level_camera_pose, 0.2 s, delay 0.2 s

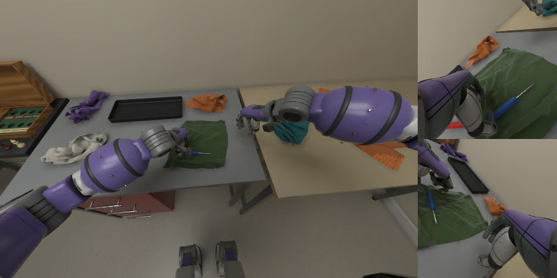R 146 430 348, 0 100 0, -57 0 82, 34, tips 15 22 124, 24 72 126, 6 71 125, -10 40 66. L -106 503 309, 0 100 0, -15 0 -99, 16, tips 18 -25 106, 17 -68 108, 6 -44 74, -10 -40 66. Base. Head -5 55. Camera 1342, 0 82 57, 100 0 0
R537607337500600500443500582034t500500500i500500500m500500500r500500500 L474626327500600500485500401016t500500500i500500500m500500500r500500500 B500500500 E500500

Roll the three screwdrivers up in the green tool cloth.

R536607337500600500443500582034t500499500i500501499 L455623334500600500467500405016t500500501i500500501
